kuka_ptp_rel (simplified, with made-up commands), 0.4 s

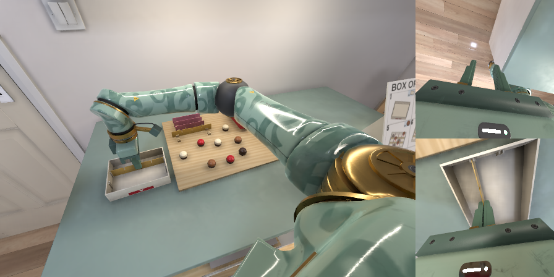R joints 99 30 -88 86 -130 107 -42, 583 -147 829, 1 1 -100, -90 43 0, 1. L joints 95 39 -70 97 132 -131 -103, 550 202 899, 0 -1 -100, -45 -89 1, 38. Torso joints 198. Base. Head -46 42. Camera 188 -60 1238, 52 -54 -66, -72 -69 0

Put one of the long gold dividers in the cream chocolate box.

R: PTP_REL {A1 0.15, A2 0.16, A3 0.06, A4 0.24, A5 0.10, A6 0.08, A7 -0.01}
R: GRIP(15.8)
L: PTP_REL {A1 0.00, A2 0.05, A3 0.00, A4 0.10, A5 0.01, A6 0.02, A7 0.05}
